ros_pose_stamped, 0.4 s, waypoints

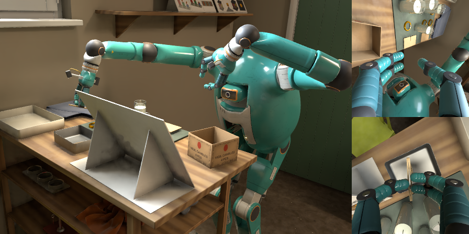R 749 -264 156, 31 -5 -95, -26 -96 -4, 2, tips 0 -11 129, 12 8 130, -12 8 130. L 441 117 302, -5 -71 -70, 12 -70 71, 26, tips 0 23 145, 12 -21 147, -12 -21 147. Base. Camera 1279 912 546, -63 -71 -32, -76 65 4
right_pose: {position: {x: 0.7487, y: -0.2640, z: 0.1564}, orientation: {x: 0.978, y: -0.134, z: 0.160, w: 0.002}}
right_gripper: {position: 0.0017}
right_thumb: {thumb_x: 0.0000, thumb_y: -0.0108, thumb_z: 0.1291}
right_index: {index_x: 0.0115, index_y: 0.0079, index_z: 0.1305}
right_middle: {middle_x: -0.0115, middle_y: 0.0082, middle_z: 0.1302}
left_pose: {position: {x: 0.4414, y: 0.1168, z: 0.3021}, orientation: {x: 0.920, y: 0.046, z: -0.045, w: 0.386}}
left_gripper: {position: 0.0261}
left_thumb: {thumb_x: 0.0000, thumb_y: 0.0227, thumb_z: 0.1452}
left_index: {index_x: 0.0115, index_y: -0.0205, index_z: 0.1467}
left_middle: {middle_x: -0.0115, middle_y: -0.0205, middle_z: 0.1467}
base: {forward: 0.0000, left: 0.0000, turn_left: 0.000}

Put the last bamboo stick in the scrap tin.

right_pose: {position: {x: 0.7674, y: -0.2808, z: 0.0861}, orientation: {x: 0.977, y: -0.022, z: 0.212, w: 0.003}}
right_gripper: {position: 0.0000}
right_thumb: {thumb_x: 0.0000, thumb_y: -0.0086, thumb_z: 0.1277}
right_index: {index_x: 0.0115, index_y: 0.0065, index_z: 0.1298}
right_middle: {middle_x: -0.0115, middle_y: 0.0057, middle_z: 0.1288}
left_pose: {position: {x: 0.4415, y: 0.1165, z: 0.3022}, orientation: {x: 0.920, y: 0.046, z: -0.045, w: 0.386}}
left_gripper: {position: 0.0264}
left_thumb: {thumb_x: 0.0000, thumb_y: 0.0227, thumb_z: 0.1451}
left_index: {index_x: 0.0115, index_y: -0.0209, index_z: 0.1468}
left_middle: {middle_x: -0.0115, middle_y: -0.0209, middle_z: 0.1468}
base: {forward: 0.0000, left: -0.0002, turn_left: 0.000}
